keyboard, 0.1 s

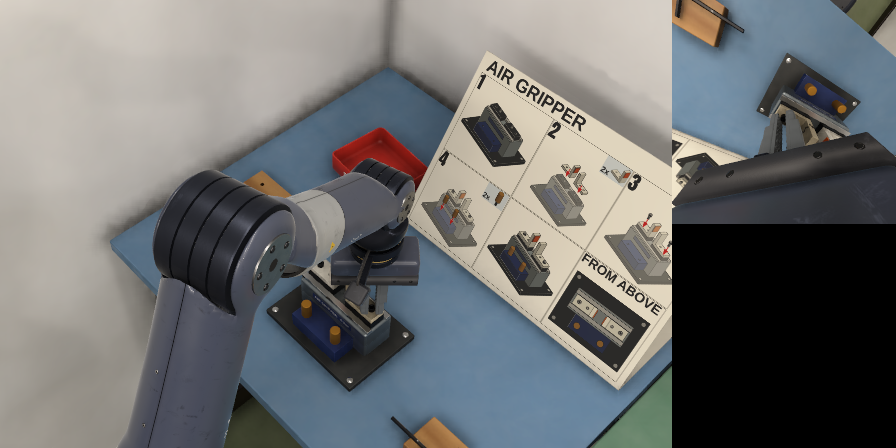R 55 1012 697, 0 100 0, -100 0 0, 9. Base. Camera 1915, 0 77 64, 100 -1 0

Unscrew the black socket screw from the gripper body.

> q12 x9
